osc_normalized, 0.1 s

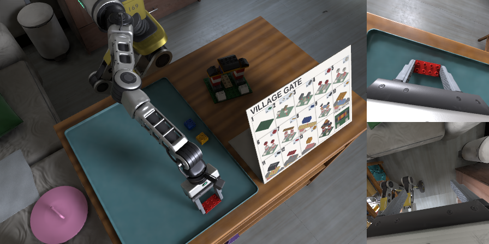R 281 -371 887, 0 0 -100, 0 -100 0, 110. L 121 883 801, -4 50 -87, 100 8 0, 63. Base. Camera 301 1066 1735, -25 -44 -86, -83 55 -4

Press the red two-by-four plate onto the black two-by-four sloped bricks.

[0.000, 0.000, 0.000, 0.000, 0.000, 0.000, -1.00, -0.009, -0.017, 0.072, 0.000, 0.000, 0.000, 0.04, 0.000, 0.000, 0.000]
